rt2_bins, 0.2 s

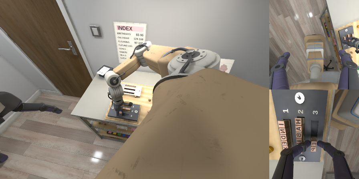R 300 -297 63, 1 1 -100, -35 94 1, 16, tips 0 -17 146, 0 15 147. L 347 -2 409, 0 0 -100, 0 -100 0, 126, tips 0 75 146, 0 -74 147. Base. Head -60 50. Camera 54 -69 698, 32 -56 -77, -87 -50 0

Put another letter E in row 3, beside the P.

0 128 128 128 128 128 128 215 128 128 128 128 129 128 128 128 128 128 128 128 0 128 128 128 128 128 128 128 128 128 128 128
